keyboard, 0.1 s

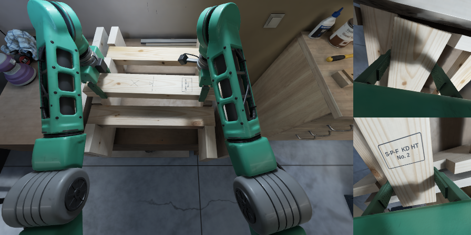R 97 454 304, 1 100 0, 3 0 100, 89. L -278 454 318, 0 100 0, 3 0 100, 89. Base. Camera 634, 0 93 37, 100 0 0

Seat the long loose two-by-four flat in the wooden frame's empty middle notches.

R> x10 L> x10 B 0 2 0.0
